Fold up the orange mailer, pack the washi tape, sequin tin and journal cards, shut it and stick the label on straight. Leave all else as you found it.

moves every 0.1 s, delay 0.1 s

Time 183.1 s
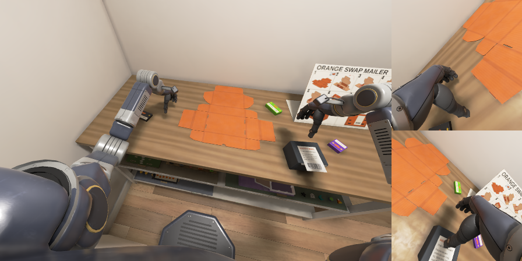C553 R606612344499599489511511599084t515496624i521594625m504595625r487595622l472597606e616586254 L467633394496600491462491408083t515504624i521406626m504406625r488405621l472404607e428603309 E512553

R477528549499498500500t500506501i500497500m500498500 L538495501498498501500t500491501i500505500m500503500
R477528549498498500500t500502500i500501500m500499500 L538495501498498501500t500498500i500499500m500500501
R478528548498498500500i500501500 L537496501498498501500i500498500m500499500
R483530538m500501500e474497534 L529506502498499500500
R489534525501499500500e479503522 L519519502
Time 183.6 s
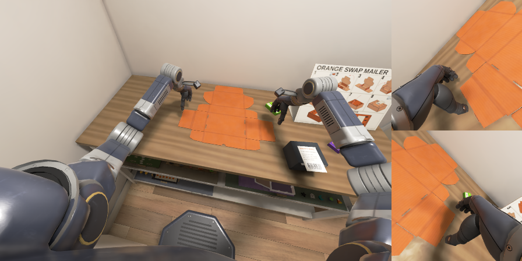C553 R594628370499599484507516598079t515500624i521594625m504594625r487595622l472595607e602585277 L487631395495599486466485407078t515500625i521406626m504406626r488405621l472404607e440597315 E512553

R495537513e484509512 L509530502500500500500t500501500
R499537505501500500500 L504534502
R501523501 L501523501
R500508499 L500508499
hold
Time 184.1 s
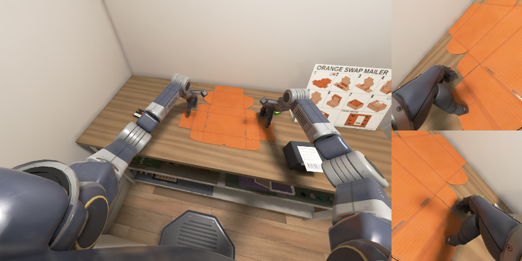C553 R592645376499599484506516599080t515500624i521594625m504594625r487595622l472595607e597589279 L491645397494599485466484407080t515501624i521406626m504406625r488405621l472404607e443600314 E512553

hold
hold
hold
R500498499
hold
hold
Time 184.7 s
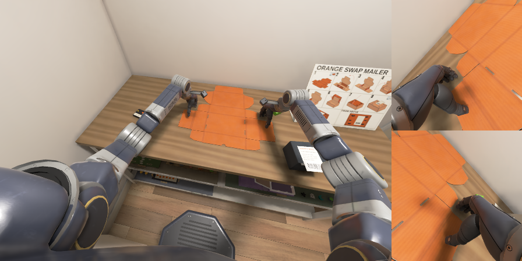C553 R592645376499599485506515599080t515500624i521594625m504594625r487595622l472595607e597589279 L491645397495599486466485407080t515501624i521406626m504406625r488405621l472404607e443600314 E512553

hold
L500499499
R500499499
R500500499 L501500499
R500502499 L500502499
R500504499 L500504499
R499505499 L499505499
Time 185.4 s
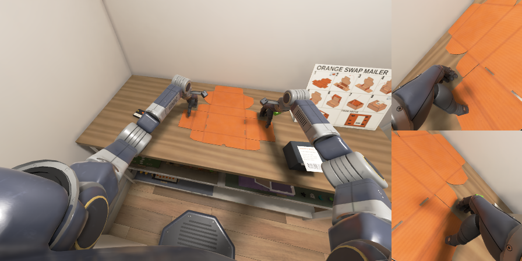C553 R592645376499599485506515599080t515500624i521594625m504594625r487595622l472595607e597589279 L492646397495599486466485407080t515501624i521406626m504406625r488405621l472404607e444600314 E512553

R499505499 L499505498
R499505499 L499505498
R499505498 L499505499
R499505498 L499506499
R500499499 L499499499
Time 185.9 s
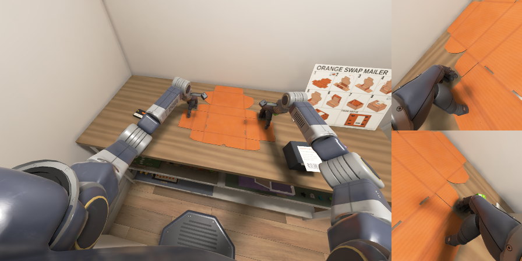C553 R592648376499599485506515599080t515500624i521594625m504594625r487595622l472595607e597590280 L492648397495599487466486407080t515501624i521406626m504406625r488405621l472404607e444601314 E512553

Rm500500501
hold
hold
hold
hold
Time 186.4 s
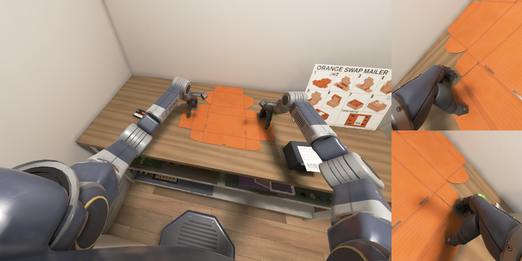C553 R592647376499599485506515599080t515500624i521594625m504594625r487595622l472595607e597590280 L492647397495599486466485407080t515501624i521406626m504406625r488405621l472404607e444600314 E512553

R495502495 L502501494499499500500
R491503491499500500500 L502503489
R487504484 L497504483
R482504479m501500500 L489504479
R478504476m501499500 L482504476m500502501
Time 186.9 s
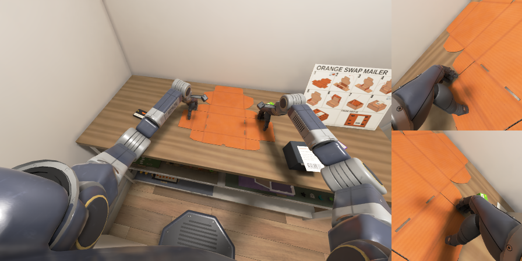C553 R587648371499599486507514599081t515500624i520594625m503596625r487595622l472595607e599594275 L491648391495599487467486407081t515501625i521405626m504404625r488405621l472404607e440605310 E512553

R476504474m501498501 L478504474i500501500
R476504473m501497501 L477504473
R475504473e503509487 L476504473m500503501
R475504473i502499500m502496501e503507488 L476504473i501501500m500504501
R475504473 L477504473
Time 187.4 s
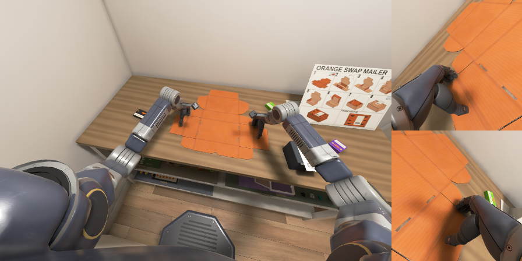C553 R576648359500599486507514599081t515500624i520595625m504596625r487595622l472595607e601600266 L479648379496599487467487407081t515501625i520406625m504404625r488405621l472404607e431615298 E512553

R475504473497499501500m501496501 L477504473
R475504473 L477504473
R475504473 L477504473m499503501e490511478
R475504473m501496501 L477504473
R475504473 L477504473i501501500
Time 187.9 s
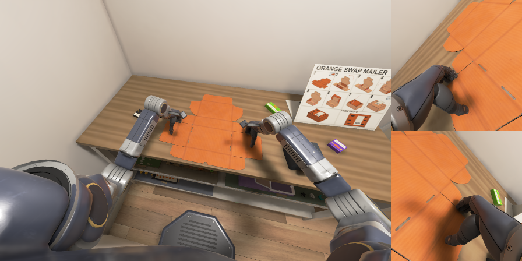C553 R564648346500599486507514599080t515500624i521594625m504594625r487595622l472595607e601606259 L467648366496599487467487406080t515501625i521406625m504406626r488405621l472404607e426622284 E512553

R475504473e497507492 L477504473m500503500
R475504473i501500501m500498501e497506493 L477504473
R475504473 L477504473
R474504473 L477504474
R474504473 L477504474m500501500
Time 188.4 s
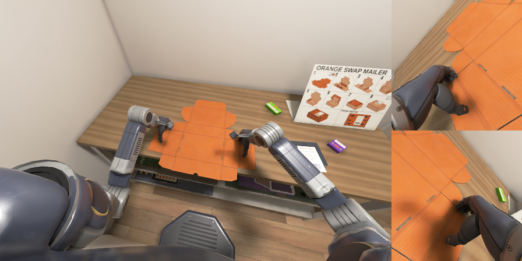C553 R551648333500599486507514599080t515500624i521596626m504594626r487595622l472595607e598610254 L455648353496599487467487406079t515501625i521406625m504407625r488405621l472404607e428628269 E512553

R475504473i502498500 L477504473
R476504475m501499500 L479504475
R484504483i502498500e497503499 L487503483i500501501m500501501
R493502492 L495501493m499500501
R500491499 L497491500
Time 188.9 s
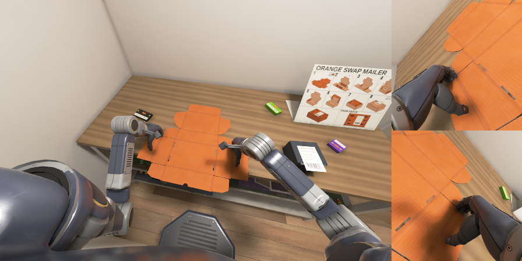C553 R543648324499599486507514599080t515500624i521594626m504594625r487595622l472595607e596613252 L447648344495599487467486407080t515501625i521405626m504406626r488405621l472404607e433631261 E512553

R500480503499497501500 L497480507
R486480508504491502500i500500499m499501500 L499479524
R469489510508484503500i499501500 L503487539i500499500m501499500
R458497513511480504500e495499511 L506494549m501499499
R453501513512478505500i499501500e495499510 L507496554
